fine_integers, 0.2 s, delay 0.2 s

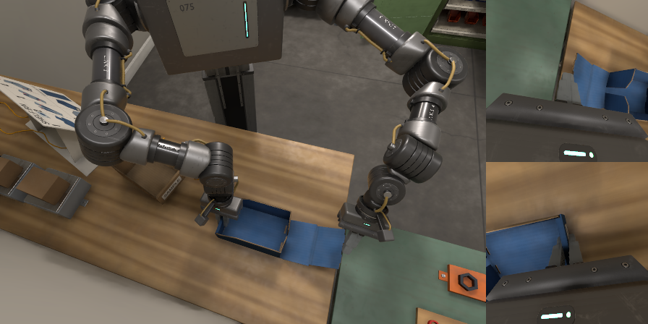R 539 -67 30, 22 -11 -97, -42 -91 0, 9. L 672 259 88, 47 -35 -81, -42 -90 14, 0. Base. Camera 789 33 843, -48 -2 -88, 11 99 -8
53868,-6703,2952,29899,-6660,3714,899,67229,25939,8844,27099,-5346,8120,0,0,0,0

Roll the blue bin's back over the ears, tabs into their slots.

53874,-6700,2447,29935,-6631,3636,624,65635,21762,13380,25877,-4518,6560,1300,6,0,6
